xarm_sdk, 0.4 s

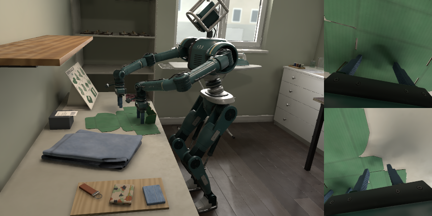R 584 -141 48, 0 8 -100, 0 -100 -8, 50. L 491 58 15, 0 0 -100, 0 -100 0, 89. Base. Camera 856 1467 600, -32 -89 -33, -95 32 4
right.set_servo_cartesian([584.3, -140.9, 48.2, -175.1, 0.0, 0.0])
right.set_gripper_position(387)
left.set_servo_cartesian([491.3, 57.7, 14.7, -179.9, -0.3, -0.3])
left.set_gripper_position(688)
base.move(0.0, 0.0, 0.0)

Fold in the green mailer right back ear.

right.set_servo_cartesian([585.6, -141.0, 33.8, -175.1, 0.2, 0.0])
left.set_servo_cartesian([490.4, 57.8, 0.0, -179.5, -0.1, -0.3])
left.set_gripper_position(692)
